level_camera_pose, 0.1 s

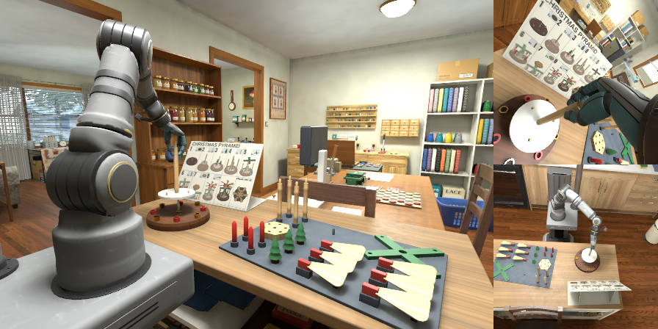R -256 100 900, 0 100 1, 70 -1 72, 9, tips 13 28 105, 20 49 106, 5 50 106. Base. Camera 1190, 0 16 99, 100 0 0
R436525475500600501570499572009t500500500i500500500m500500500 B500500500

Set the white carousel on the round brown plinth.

R436525475500600501569499572000t501507498i499496499m500496499
